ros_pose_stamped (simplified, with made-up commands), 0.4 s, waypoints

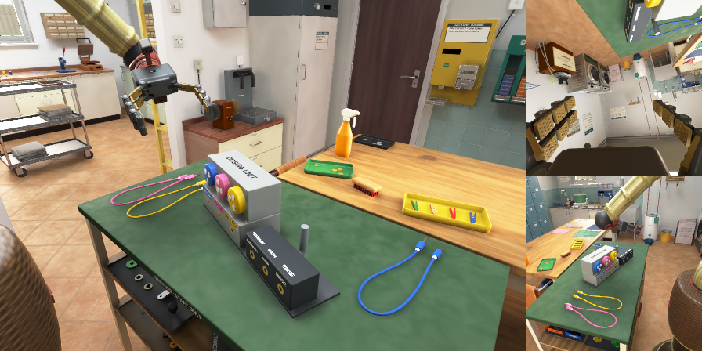R 488 -178 362, -24 -90 -38, 94 -31 13, 132. Base. Camera 134 -728 531, 68 60 -43, 66 -75 1
pose: {position: {x: 0.4879, y: -0.1784, z: 0.3619}, orientation: {x: 0.693, y: 0.456, z: -0.417, w: 0.371}}
gripper: {position: 0.1320}
base: {forward: 0.0000, left: 0.0000, turn_left: 0.000}

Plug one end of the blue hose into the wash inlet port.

pose: {position: {x: 0.4892, y: -0.1821, z: 0.3613}, orientation: {x: 0.694, y: 0.456, z: -0.416, w: 0.370}}
base: {forward: 0.0100, left: -0.0552, turn_left: 0.000}
